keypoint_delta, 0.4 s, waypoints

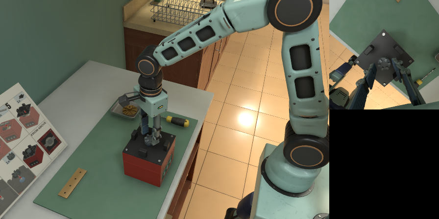R -17 664 617, 0 100 0, -62 0 79, 47. Base. Camera 855, 3 67 74, 100 -5 0

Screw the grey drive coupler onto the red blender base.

R500496500500500500500500500 B501500500
